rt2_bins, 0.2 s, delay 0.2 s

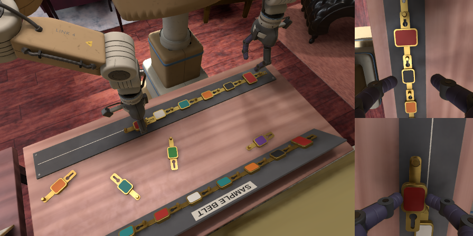R 301 -276 44, 0 0 -100, -100 1 0, 27, tips 0 -22 145, 0 22 146. L 297 142 135, 0 0 -100, 100 -1 0, 43, tips 0 30 146, 0 -30 146. Base. Camera 653 -319 644, -45 23 -86, 44 90 1

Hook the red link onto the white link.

0 123 127 125 128 128 128 230 128 128 128 128 128 128 128 128 128 128 128 128 168 128 128 128 128 128 128 128 128 128
